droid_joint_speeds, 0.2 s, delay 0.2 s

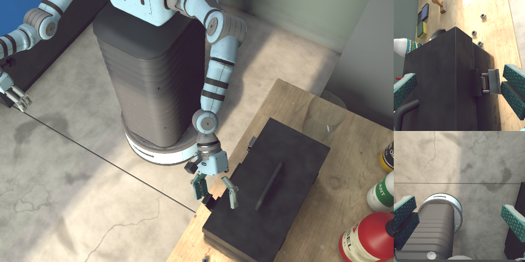R joints 70 0 45 0 -115 0, 553 -212 76, 0 0 -100, 0 -100 0, 120. L joints -45 136 77 -106 25 32, 540 590 168, 57 51 -65, -2 -77 -63, 120. Torso joints 318. Camera 840 708 1206, -39 -24 -89, -51 86 0

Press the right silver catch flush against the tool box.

[0.00, 0.00, 0.00, 0.00, 0.00, 0.00, 0.00, 0.01, -0.02, 0.01, -0.01, -0.02, 0.01, 0.01, 0.000]
